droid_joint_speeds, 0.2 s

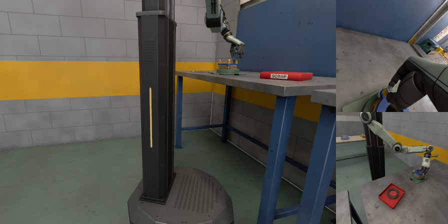R joints -83 43 56 -38 -106 96, 287 612 972, 1 0 -100, 93 -38 1, 4, tips 15 40 148, 21 74 150, 8 54 76, -13 51 67. Torso joints 746. Base. Camera 151 -890 942, -24 94 -26, 97 25 1

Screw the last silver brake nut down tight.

[0.00, 0.00, 0.00, 0.00, 0.00, 0.00, 0.96, -0.002, -0.009, 0.000, -0.001, 0.008, -0.002, 0.000, 0.000, 0.000, 0.000, 0.000, 0.000, 0.000, 0.000, 0.000, 0.00]
